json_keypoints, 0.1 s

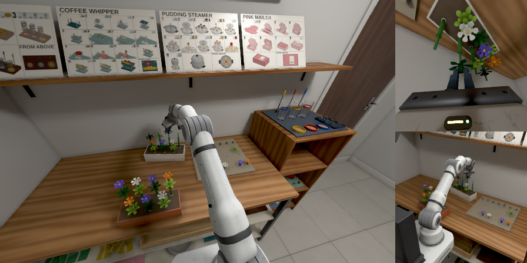R 838 174 236, 39 31 -87, -63 78 -1, 12. Base. Camera 10 131 765, 81 -18 -56, -21 -98 0
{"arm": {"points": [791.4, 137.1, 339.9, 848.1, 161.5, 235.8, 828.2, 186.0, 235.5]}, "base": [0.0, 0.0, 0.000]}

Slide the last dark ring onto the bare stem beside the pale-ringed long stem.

{"arm": {"points": [791.8, 137.2, 335.6, 844.9, 166.1, 231.5, 832.3, 181.6, 231.2]}, "base": [0.1, 0.0, 0.000]}
